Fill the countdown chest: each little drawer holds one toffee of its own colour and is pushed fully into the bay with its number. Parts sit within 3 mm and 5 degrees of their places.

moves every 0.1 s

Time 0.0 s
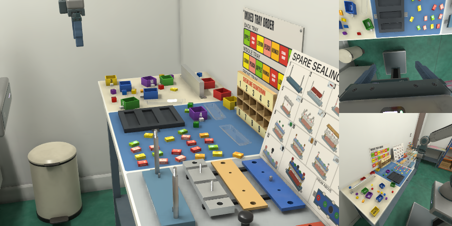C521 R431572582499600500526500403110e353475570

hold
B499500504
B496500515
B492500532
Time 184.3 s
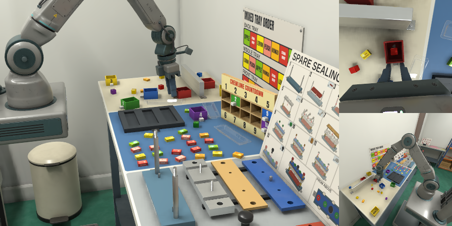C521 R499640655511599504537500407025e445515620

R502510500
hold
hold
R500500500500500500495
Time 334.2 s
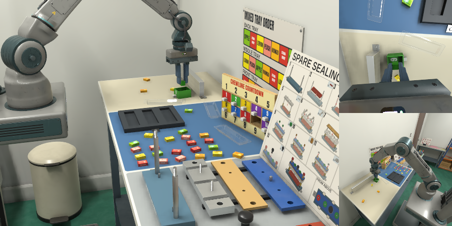C521 R509631659499600500407499463017e440522643

R500525500
R500520499
R500513500
R500506500
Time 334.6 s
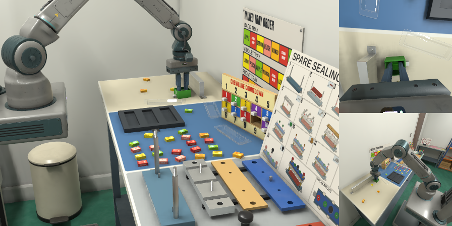C521 R509639659499600500407499463017e443526644

R500502500500500499510
R500500500500500499505
hold
hold
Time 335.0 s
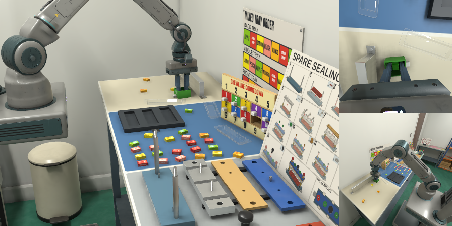C521 R509640659500600500407500463022e443526644

hold
hold
R500489500500498500500
R499480499501494500500
R496481498501484498500
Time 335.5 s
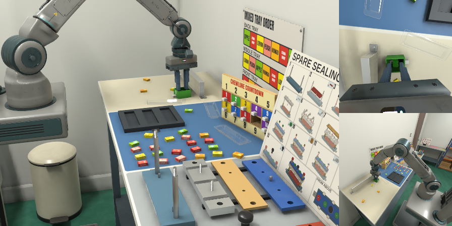C521 R508635659501600501409501458022e441523643

R493490497500475497500
R491496498500468496500
R492497497500465495513
R492497496499464495500
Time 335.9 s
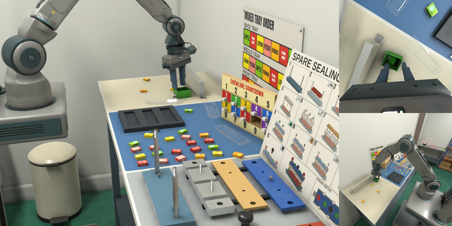C521 R506633658506600502433506426035e439517637

R491498496498464495507
R490498497498464494500
R491498496498465494507
R491498496497465494500
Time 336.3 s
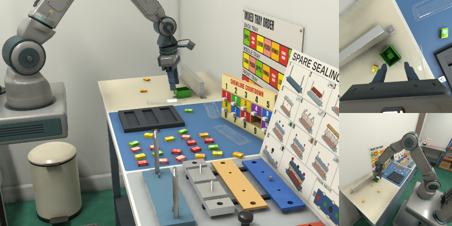C521 R502632657513599505479507403049e436512631

R492499497496465494505
R492499497496468495500
R493499497497473495500
R495499498498480496500
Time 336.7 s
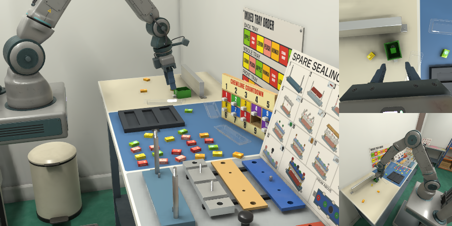C521 R498632655519598507528502404054e435509625

R496499499498487498500
R498499500499494499500
R499500499499498500503
R500500499
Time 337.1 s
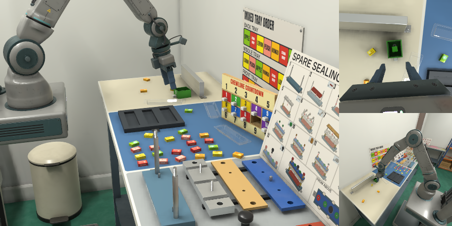C521 R498632655519598507537500407057e434508624

R500500500500500500500
hold
hold
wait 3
R503514500500500500468
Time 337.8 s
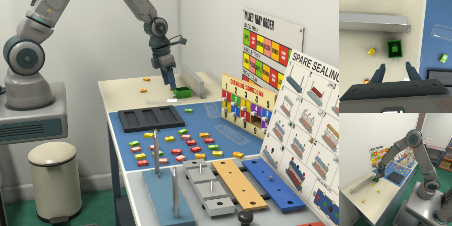C521 R498632655519598508536500407057e434508624

R505526500
R506529501
R504520501
R502510501
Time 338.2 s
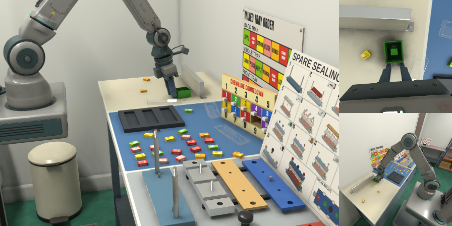C521 R500642655519598508536500407025e441514627

hold
hold
R500500499500500500494
hold
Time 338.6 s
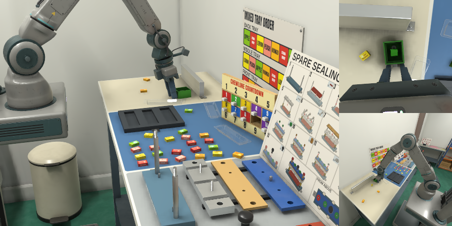C521 R500642655519598508536500407020e441515627

R500500500
hold
R500500500500500500497
hold
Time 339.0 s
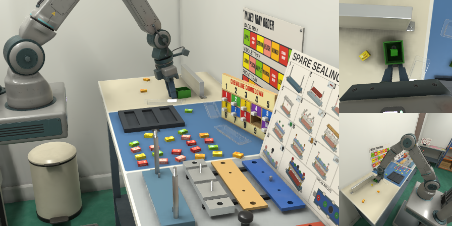C521 R500642656519598508536500407016e441515627

R500500500500500500497
hold
R500500500500500500493
hold
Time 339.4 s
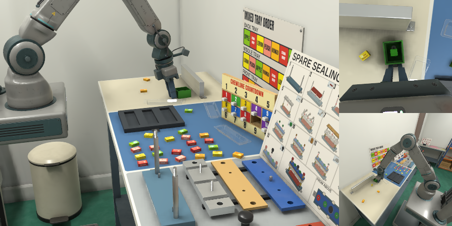C521 R500643656519598508536500407013e441515627

hold
hold
R500494500
R500488500
R500481499
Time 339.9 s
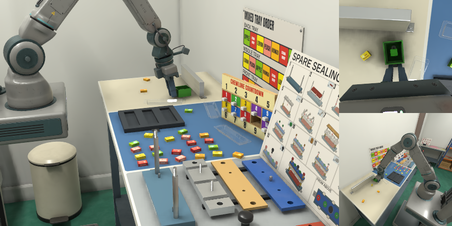C521 R500640656519598508536500407013e440514627

R501477496
R504475487
R506476477500499500500
R504479466
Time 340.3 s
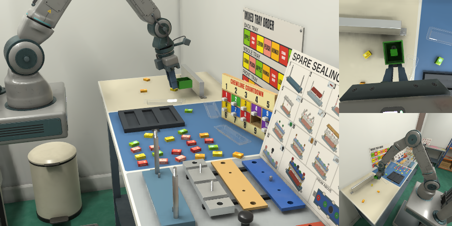C521 R501631651519598508537500407013e436509621

R499483457500499500500
R493489449500499500500
R490495445
R494499448500499500500
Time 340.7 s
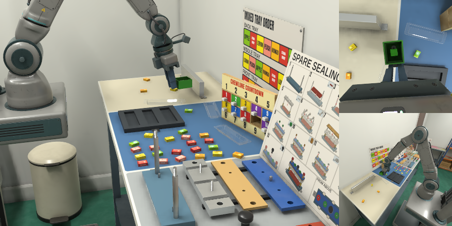C521 R500626631519598508538500408013e432503608

R501500454500498500500
R506501458
R509500461500499500500
R510500463500499500500
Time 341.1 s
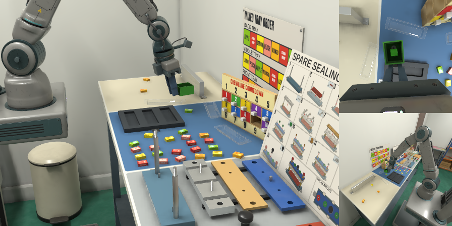C521 R502626613519598509540500408013e433503598

R511500464500498500500
R512500464
R512500464500498500500
R512500464
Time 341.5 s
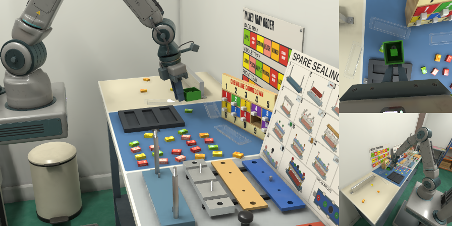C521 R507626598519598509543500410013e435505589

R511500464500499499500
R512500464500499499500
R513499465500498500500
R514500467
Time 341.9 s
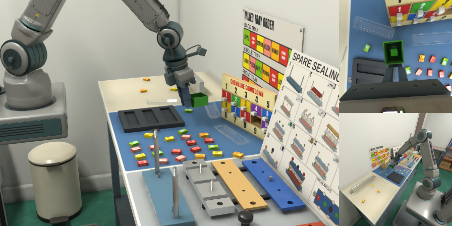C521 R512626584519598510544501410013e437508581

R515499468500499500500
R516499469499499499500
R517498469
R518498471500499500500
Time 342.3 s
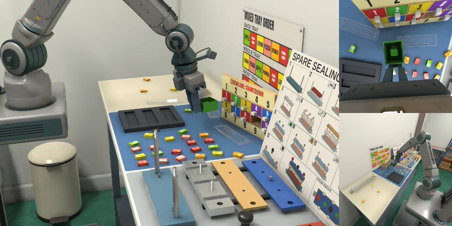C521 R518625572519598510546500411013e440512574

R518498473500499500500
R519498475
R519498476
R520497477
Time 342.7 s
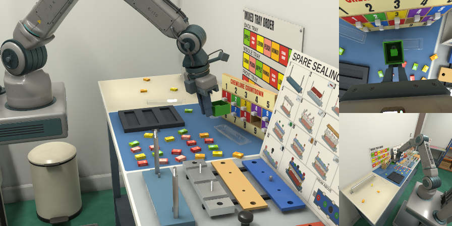C521 R527624560519598510547500412013e445518569

R519497478500499499500
R518498480
R518499483
R519501488
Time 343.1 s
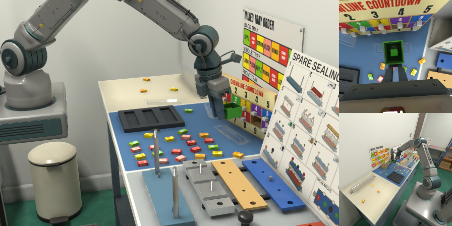C521 R535624552519598511548500412013e449524565

R519502494
R516504500
R513503503
R507502502
